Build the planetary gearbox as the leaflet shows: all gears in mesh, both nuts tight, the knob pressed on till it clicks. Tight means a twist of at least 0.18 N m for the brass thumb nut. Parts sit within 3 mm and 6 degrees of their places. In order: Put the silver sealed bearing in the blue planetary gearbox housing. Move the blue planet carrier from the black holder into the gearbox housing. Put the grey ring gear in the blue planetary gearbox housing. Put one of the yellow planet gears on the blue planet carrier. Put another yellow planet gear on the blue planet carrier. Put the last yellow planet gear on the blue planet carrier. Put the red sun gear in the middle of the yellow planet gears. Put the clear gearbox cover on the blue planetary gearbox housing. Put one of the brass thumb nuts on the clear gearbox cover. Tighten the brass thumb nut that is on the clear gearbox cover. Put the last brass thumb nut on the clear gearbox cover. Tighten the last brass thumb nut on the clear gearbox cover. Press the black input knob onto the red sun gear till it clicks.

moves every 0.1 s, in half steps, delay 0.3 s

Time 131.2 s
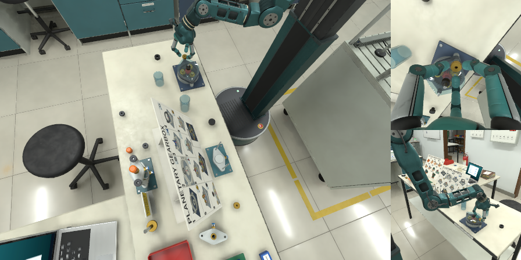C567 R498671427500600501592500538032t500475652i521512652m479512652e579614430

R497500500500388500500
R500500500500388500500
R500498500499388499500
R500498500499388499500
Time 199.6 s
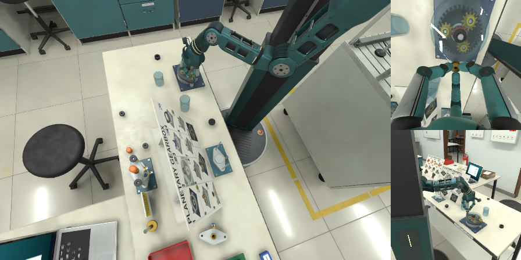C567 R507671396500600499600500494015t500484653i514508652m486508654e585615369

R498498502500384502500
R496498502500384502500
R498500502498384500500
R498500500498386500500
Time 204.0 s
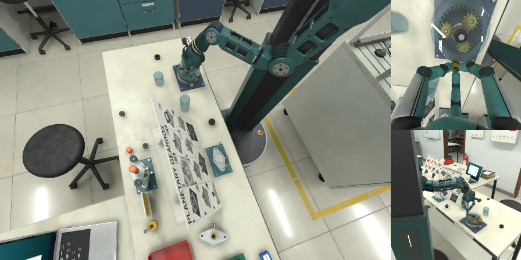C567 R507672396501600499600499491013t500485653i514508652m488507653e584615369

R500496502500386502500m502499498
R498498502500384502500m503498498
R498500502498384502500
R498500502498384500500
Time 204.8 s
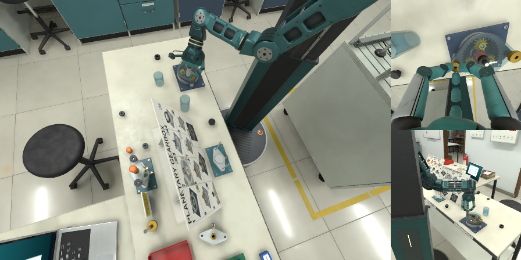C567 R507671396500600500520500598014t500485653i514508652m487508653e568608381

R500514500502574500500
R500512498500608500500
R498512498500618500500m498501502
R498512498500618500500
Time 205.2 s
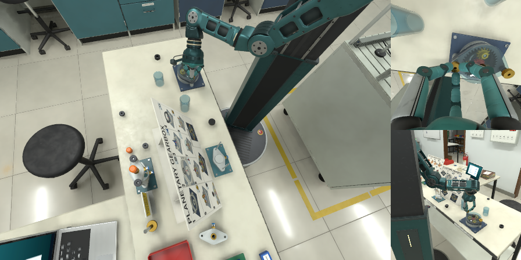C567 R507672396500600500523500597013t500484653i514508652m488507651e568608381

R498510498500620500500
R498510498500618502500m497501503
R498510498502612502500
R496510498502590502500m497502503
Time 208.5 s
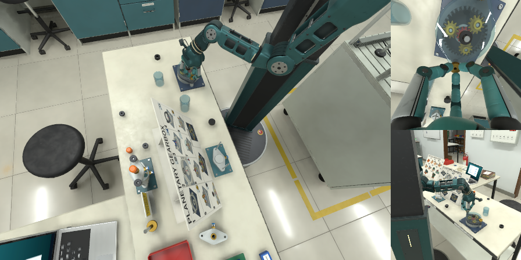C567 R508672396501600499600499494014t500485652i514508652m487508652e585615369

R500498502500392502500
R498498504500384502500
R498500502500382500500
R498498502498384500500
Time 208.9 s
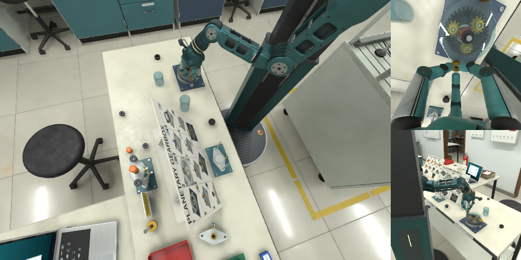C567 R507671396501600500595500530014t500485653i514508652m487508653e581614372

R498500500498384500500
R498500500498392500500
R500508498500430500500
R502514500500480500500
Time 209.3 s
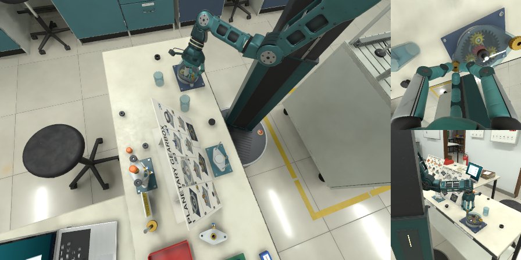C567 R507671396500600500541500591014t500485653i514508652m487508653e570609380

R502514500500542498500
R500514500500590498500
R500512498500614500500
R498512498500618500500m498501502
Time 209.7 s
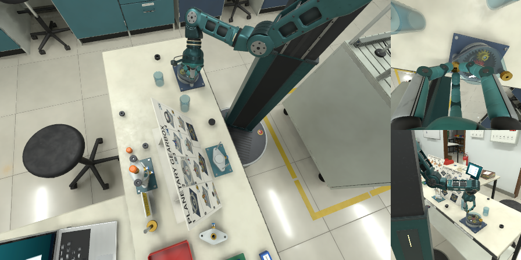C567 R507672396500600500505500600013t500485653i514508652m488507652e566607381

R498512498500620500500
R498510498500620502500m497502503
R498510498502616502500
R498510498502608502500
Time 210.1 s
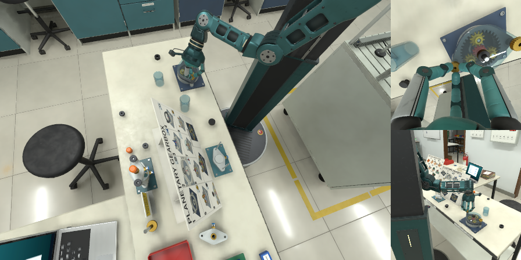C567 R507672396501600500574499567013t500485653i514508652m488507651e578613375

R496510498502574502500
R496510498502534504500m496502503
hold
R496510500m495503504
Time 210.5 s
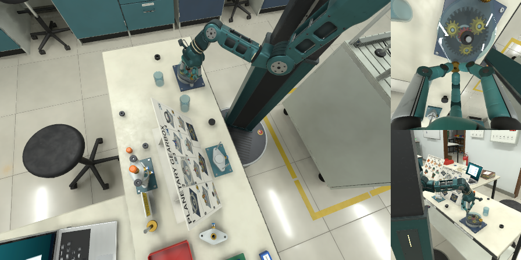C567 R508672396501600499600499497013t500485653i514508652m488507651e584615369

hold
R496504500500500500500m494503504
R496496500500498500500
R498494500500466500500
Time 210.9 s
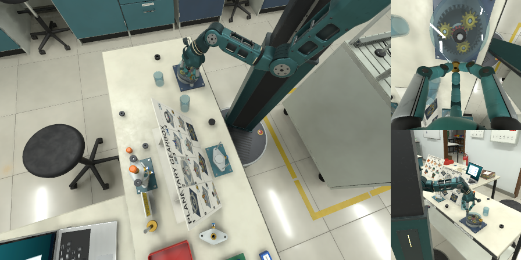C567 R507672396500600499599500490013t500485653i514508652m488507652e585616368

R500496498500424500500
R500498500500396502500m501499499
R500498502500386502500m503498498
R498498502500384502500m503498498
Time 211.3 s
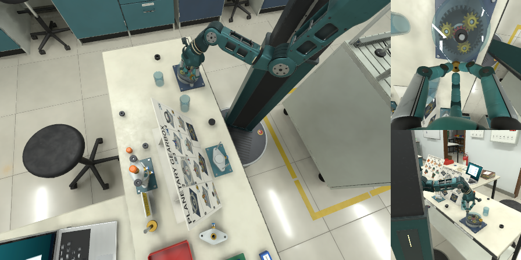C567 R507671396501600499600499506017t500485653i514508652m484509655e584615370

R496498502498384502500
R496500502498384500500
R498500502500386500500
R500506500500416500500
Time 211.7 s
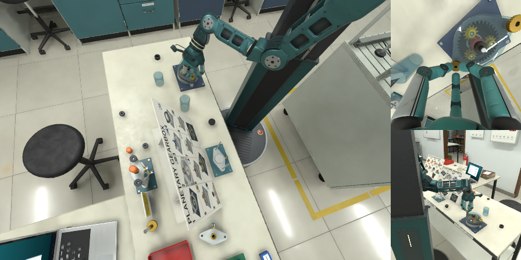C567 R507671396500600500564500577015t500485653i514508652m486508653e574611377

R502514498
R502514500500524498500
R500510500500578498500
R500510500500610498500
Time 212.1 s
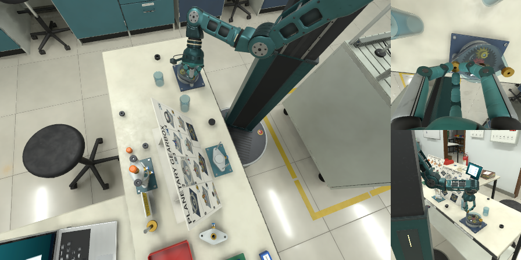C567 R507672396500600500502501600015t500485653i514508652m486508653e565606382

R500510498500618500500
R498510498500620500500
R498510498500620500500
R498510498502616502500
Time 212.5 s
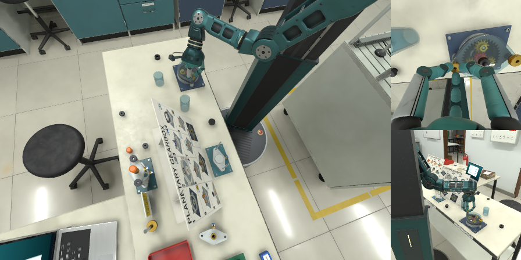C567 R507672396501600500553500585014t500484653i514508652m487507652e574611377

R498508498502612502500
R498504498502586502500
R496494498502544502500
R496490498502492502500
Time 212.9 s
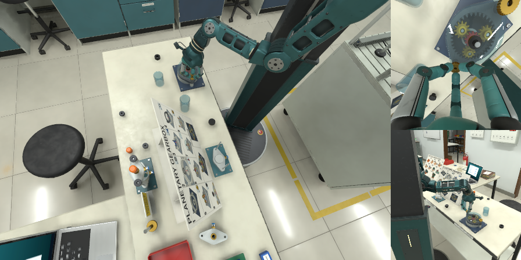C567 R507673396501600499598499519014t500485652i514508652m487508652e583615370

R498492500500438502500
R502496502500402502500
R500498502500388502500
R498500502500384502500
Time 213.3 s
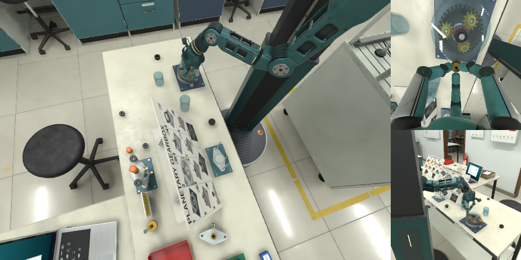C567 R507671396501600500600499501014t500485653i514508652m486508653e584615370

R496500502500384500500
R498500502498384500500
R498500500498384500500
R500502500498404500500
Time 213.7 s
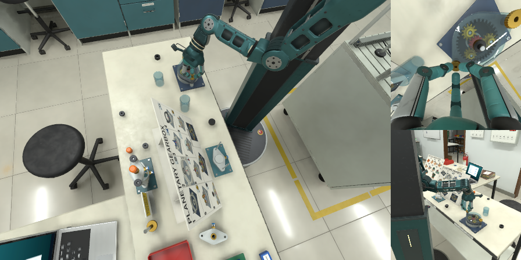C567 R507671396500600500569500573014t500485653i514508652m486508653e575612377

R500510500500448500500
R502516500500506498500
R502512500500564498500
R500510498500602500500
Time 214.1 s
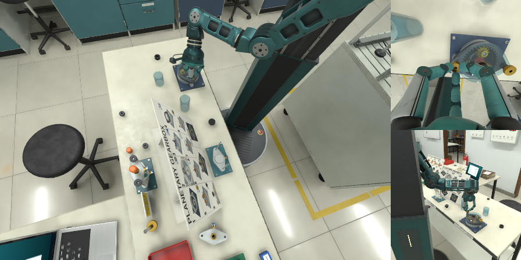C567 R507672396500600499503501600014t500485653i514508652m486508653e565606382

R500510498500616500500
R500510498500618500500
R500510498500620500500
R498510498502618500500
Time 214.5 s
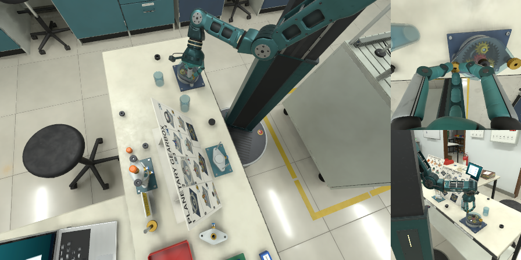C567 R507672396500600500548500588014t500484653i514508652m487508652e573611378

R498510498502612500500
R498508498502596502500
R496508498502558504500
hold
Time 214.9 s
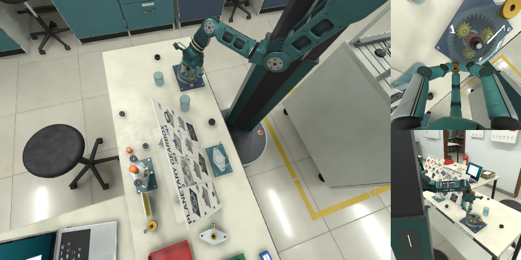C567 R507673396502600499597499524014t500485652i514508652m487508652e583615370

hold
R498500500500502500500
R498492500500496500500i500500501
R498492500500458500500
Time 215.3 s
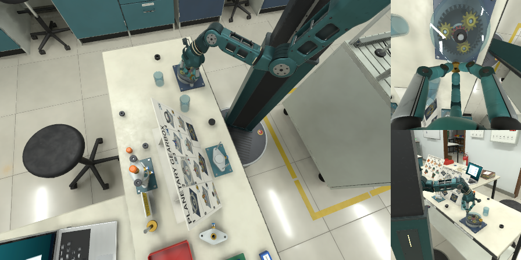C567 R507673396500600500600500490014t500485652i514508652m487508652e585616368

R500494500500416500500
R500498502500392502500
R500498502500386502500
R498500502498384502500
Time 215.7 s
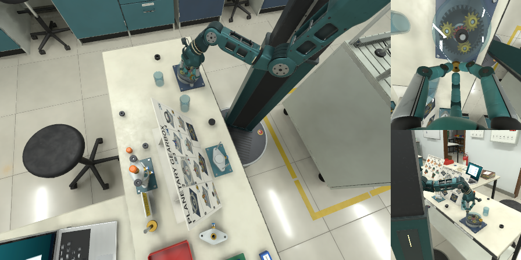C567 R507672396501600500600499510015t500485653i514508653m486508653e583615370

R496500502498384500500
R498500500498384500500
R498500500500388500500
R500506500500426500500
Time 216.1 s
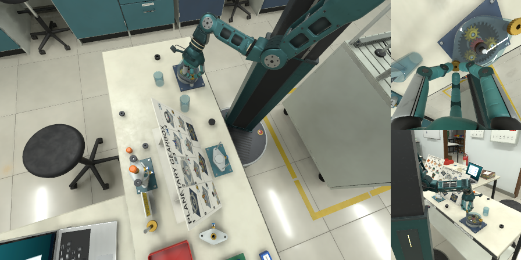C567 R507672396500600500561500579014t500485653i514508653m486508653e573611378

R500514500500474500500
R502516500500536498500
R500514500500586498500
R500512498500612500500
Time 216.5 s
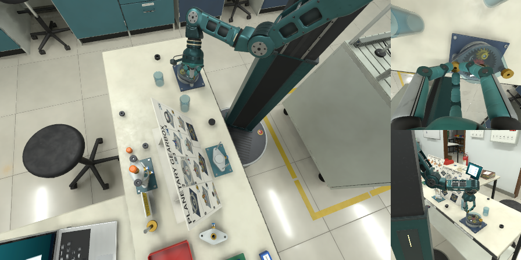C567 R507672396500600500502500600014t500485653i514508653m487508652e565606382

R500512496500618500500
R498512496500620500500m498501502
R498512496500620502500
R498512498502616502500m498501502
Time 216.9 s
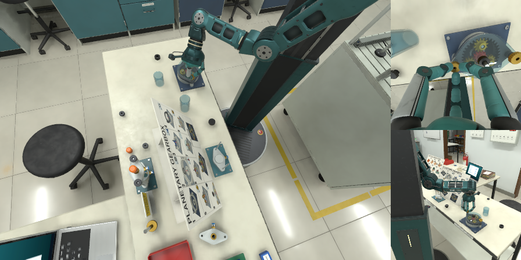C567 R507672397501600500556500583013t500485653i514508653m488507651e575612377

R498512498502610502500m497501503
R496504498502578502500
R496496498502536502500
R496494500500482502500m496502503
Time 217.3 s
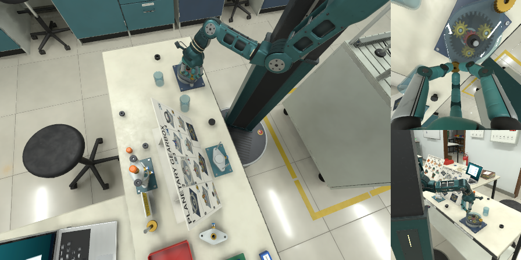C567 R508672396501600499599499515013t500485652i514508653m488507651e584615370

R498496500500432502500m496502502
R500496500500402502500m500500499
R500498500500388502500m501499498
R498498502500384502500
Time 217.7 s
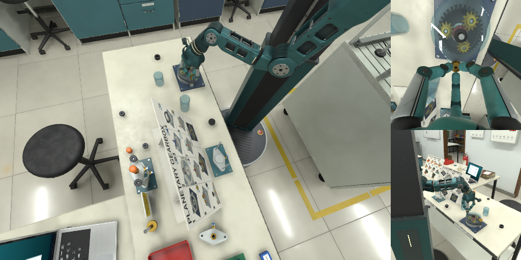C567 R507672396501600499600499504015t500485653i514508653m485508654e584615370

R496500502500384502500
R498500502500384500500
R498500502498384500500
R500504500498408500500
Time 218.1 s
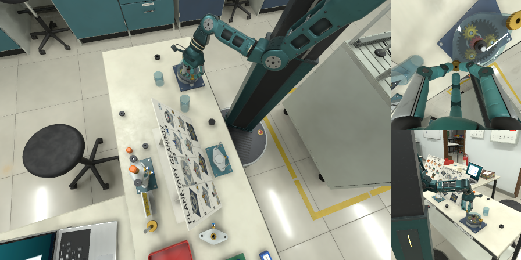C567 R507671396500600500567500574015t500485653i514508653m486508652e575612377

R500512500500454498500
R502516500500512498500
R500510502500568500500
R500510500500604500500m501500501
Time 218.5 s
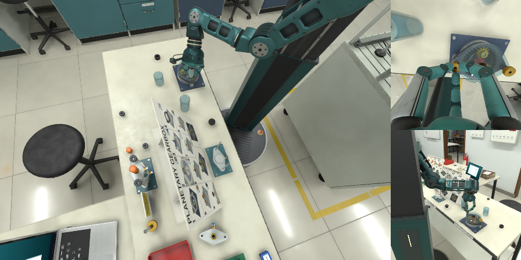C567 R507672396499600499503501600015t500485653i514508653m486508652e565606382

R500510500500618498500i500500499
R500510498500620498500
R500510498502620500500
R500510498502616502500
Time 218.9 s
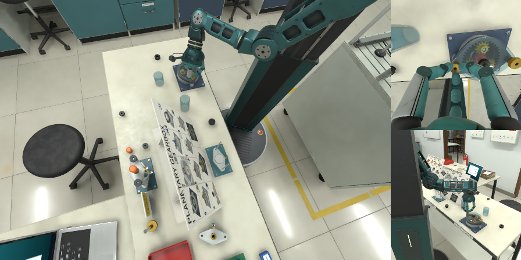C567 R507673396500600500550500587015t500484653i514508653m487508652e574611378

R498510498502612502500
R498510498502594502500m500500502
R496508498502554502500t500501500
hold
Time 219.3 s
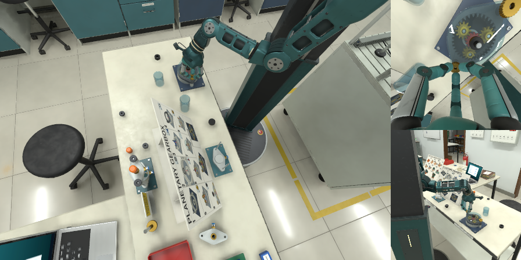C567 R507673396501600499597499523014t500484653i514508652m487507652e583615370

R496510500500504502500
Rm499501501
Rt500500499
R496506502i500500501m498501502
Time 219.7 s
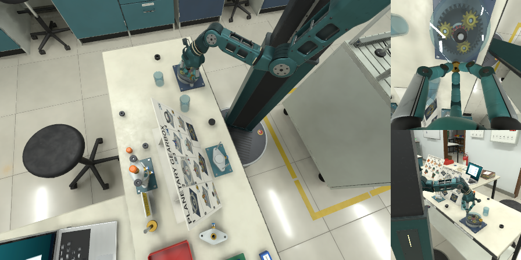C567 R507673396501600499599499490013t500485653i514508652m488507652e585615368

R498498502
R498492500502486500500
R498494500502448500500t500500501m498501501
R500496500500412500500m500500499
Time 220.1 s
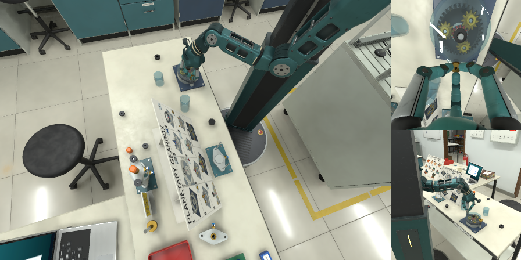C567 R507673396500600499599500490013t500485652i514508652m487507653e585616369

R500498502498392502500
R500498502498386502500
R498498502500384502500
R498500502500384500500
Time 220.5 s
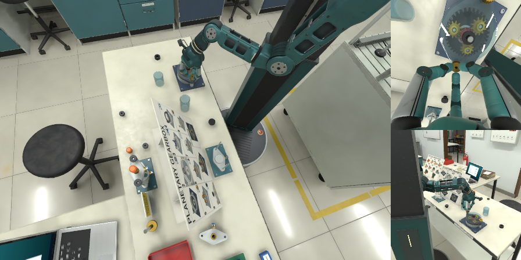C567 R507672396501600500595499532014t500485653i514508653m486508653e581614372

R498500502500384500500
R498502500498394500500
R500510498498434500500
R500516500500486498500
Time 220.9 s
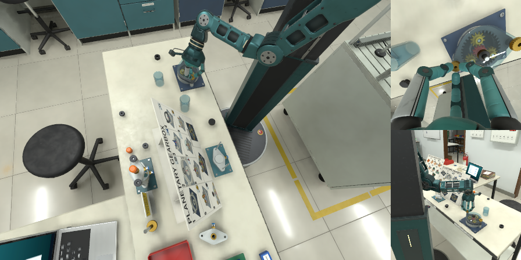C567 R507672396500600500540500592014t500485653i514508653m486508653e570609380

R500512500500548498500
R500512500500592500500
R500510500500614500500
R500510498500618500500m500500501
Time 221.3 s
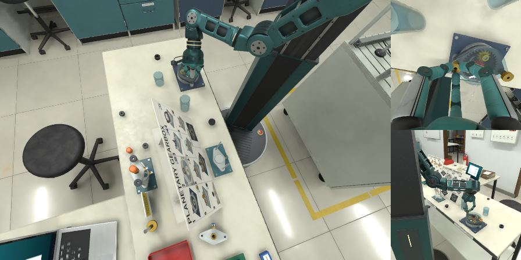C567 R507673396500600500507500600014t500485653i514508653m487508652e566607381

R500510498500620500500t500499500
R500510498502620500500
R500510498502614500500i499500499
R498508498502606502500
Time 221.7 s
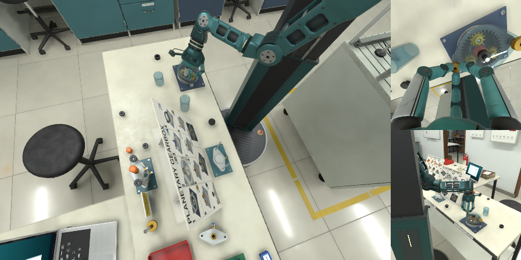C567 R507673396501600499575500566014t500485653i514508653m487508652e578613374

R496502498502570502500
R496494500502526502500
R496492500500470502500
R498494500500424502500
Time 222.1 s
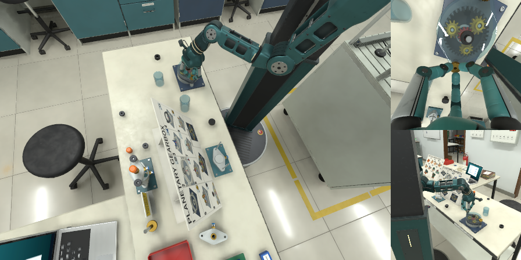C567 R508673396501600499600499496014t500484652i513508652m487507652e585615369

R500496502500398502500
R500498502500388502500t500501500
R498498502500384502500
R498500502498384500500
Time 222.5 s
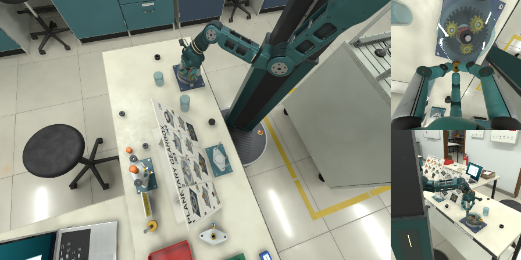C567 R507672396501600500597499525014t500484653i513508652m487508653e582615372

R498500502498384500500
R498500500500386500500
R500506500500418500500
R502514498500462498500
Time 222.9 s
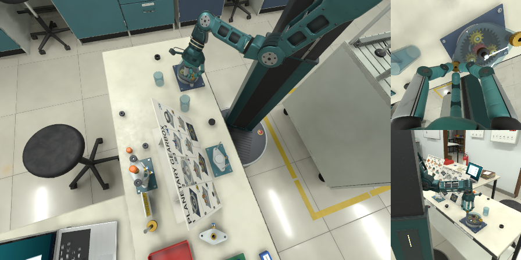C567 R507672396500600500547500588014t500485653i513508652m487508653e571610379

R502516500500524498500
R500514500500578500500
R500512498500610500500
R498512498500618500500m498501502
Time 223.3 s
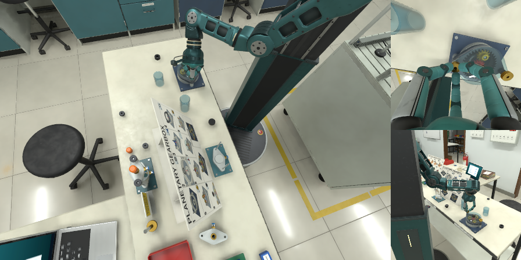C567 R507672396500600500503500600013t500485652i513508652m488507652e565607382

R498512498500620500500m497502502
R498512498500618500500t500499500
R498512498500616502500
R498512498502612502500m497502503
